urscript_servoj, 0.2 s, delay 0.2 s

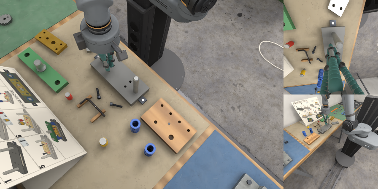R joints 47 56 21 106 -17 62 21, 87 -446 944, 0 0 -100, -63 78 0, 6. Torso joints 717. Base. Camera 408 -648 1564, -24 31 -92, 71 70 5
servoj([0.8272, 0.9813, 0.3580, 1.8572, -0.2892, 1.0896, 0.3600])
rq_move(242)
set_torso([0.717])
set_base([0.000, 0.000, 0.0000])

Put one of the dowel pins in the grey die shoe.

servoj([0.8232, 0.9903, 0.3692, 1.8692, -0.2803, 1.0619, 0.3636])
rq_move(255)
